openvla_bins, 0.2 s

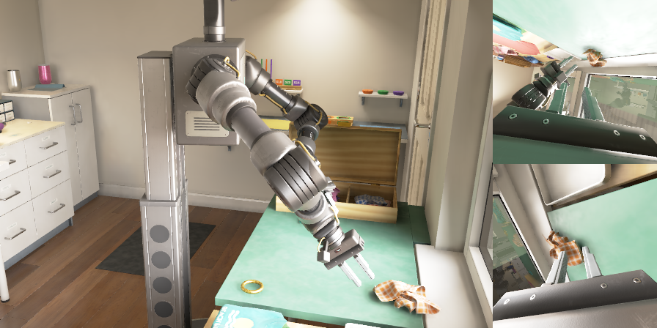R 303 295 1273, 62 78 8, -74 55 38, 30. L 240 139 1436, 32 65 -68, 93 -11 34, 30. Base. Camera 742, 1 -95 -31

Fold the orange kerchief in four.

128 128 128 128 128 128 69 128 128 128 128 128 128 68 128 128 128
